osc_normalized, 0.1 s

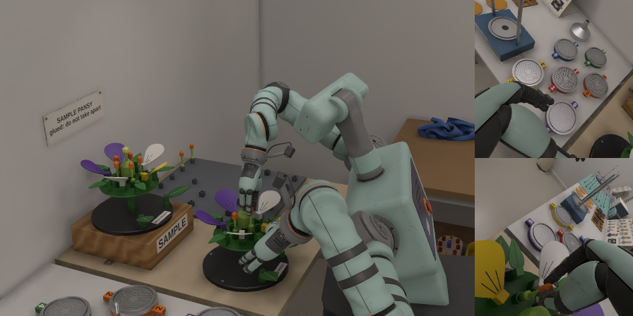R 412 60 945, 1 -7 -100, 21 98 -6, 4, tips 13 26 105, 14 49 106, 6 37 57. L 329 353 1038, 36 -80 -48, -52 -60 62, 81, tips 13 10 103, 18 -89 104, 3 -89 105. Base. Camera 119 1372 1680, 22 -89 -41, -97 -23 -3

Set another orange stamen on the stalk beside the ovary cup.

[0.001, 0.001, -0.030, 0.000, 0.000, 0.000, 1.00, 0.000, 0.000, 0.000, 0.000, 0.000, 0.000, 0.000, 0.000, 0.000, 0.000, 0.000, 0.000, 0.000, 0.000, 0.000, -1.00, 0.000, 0.000, 0.000, 0.000, 0.000, 0.000, 0.000, 0.000, 0.000, 0.000, 0.000, 0.000]
